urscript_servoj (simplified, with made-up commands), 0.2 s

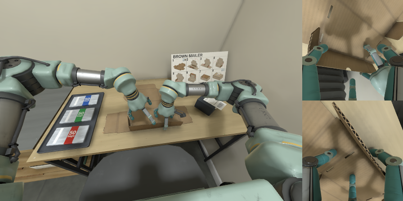R joints 80 36 -90 116 -135 106 116, 431 -136 16, 2 0 -100, -35 94 -1, 90, tips 0 -53 146, 46 27 147, -46 26 146. L joints 101 21 -105 110 -102 69 39, 431 -22 93, 0 -31 -95, 87 -47 16, 133, tips 0 75 146, 64 -37 147, -65 -38 147. Torso joints 296. Base. Camera 102 -11 533, 69 -9 -71, -13 -99 0
right: servoj([1.4002, 0.6229, -1.5760, 2.0289, -2.3544, 1.8559, 2.0308])
right: rq_move(94)
right: set_thumb([0.000, -0.053, 0.146])
right: set_index([0.046, 0.027, 0.147])
right: set_middle([-0.046, 0.026, 0.146])
left: servoj([1.7620, 0.3654, -1.8259, 1.9261, -1.7837, 1.2016, 0.6742])
left: rq_move(16)
left: set_thumb([0.000, 0.075, 0.146])
left: set_index([0.064, -0.037, 0.147])
left: set_middle([-0.065, -0.038, 0.147])
set_torso([0.296])
set_base([0.000, 0.000, 0.0000])

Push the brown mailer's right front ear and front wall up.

right: servoj([1.3789, 0.6167, -1.5856, 1.9992, -2.3523, 1.8432, 2.0206])
right: rq_move(85)
right: set_thumb([0.000, -0.052, 0.147])
right: set_index([0.044, 0.025, 0.147])
right: set_middle([-0.057, 0.028, 0.147])
left: servoj([1.7411, 0.3819, -1.8601, 1.9291, -1.8007, 1.1651, 0.6739])
left: set_index([0.065, -0.037, 0.147])
